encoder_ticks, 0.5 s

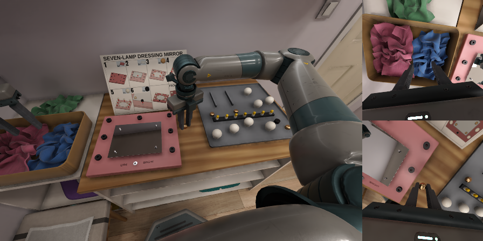R joints 86 41 -86 125 -92 93 -110, 486 -166 91, 0 -1 -100, 24 -97 1, 24. L joints 83 57 -70 96 87 -104 44, 611 412 155, 0 0 -100, 12 -99 0, 60. Torso joints 643. Base. Head -19 49. Camera 129 -25 565, 62 -21 -76, -33 -95 0
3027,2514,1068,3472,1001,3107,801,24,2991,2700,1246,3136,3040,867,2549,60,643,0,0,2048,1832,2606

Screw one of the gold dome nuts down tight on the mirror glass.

3027,2294,1066,3384,995,3115,711,0,2992,2701,1246,3137,3040,867,2550,60,643,0,0,2048,1833,2606
